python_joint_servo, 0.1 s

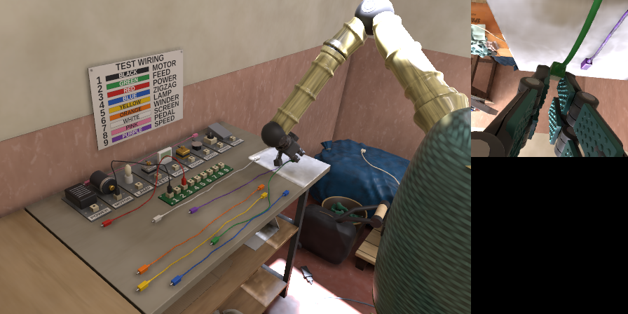R joints 132 39 16 123 -95 -88 -1, 552 -484 95, -18 -76 -63, 93 -34 14, 12. Torso joints 680. Base. Camera 239 750 773, 36 -79 -50, -89 -46 7
arm.servo_j([2.300, 0.679, 0.272, 2.142, -1.657, -1.527, -0.023])
arm.gripper.move(0.012)
torso.move(0.680)
base.move(0.000, 0.000, 0.000)

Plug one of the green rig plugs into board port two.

arm.servo_j([2.329, 0.696, 0.340, 2.115, -1.582, -1.509, 0.048])
arm.gripper.move(0.000)
torso.move(0.682)
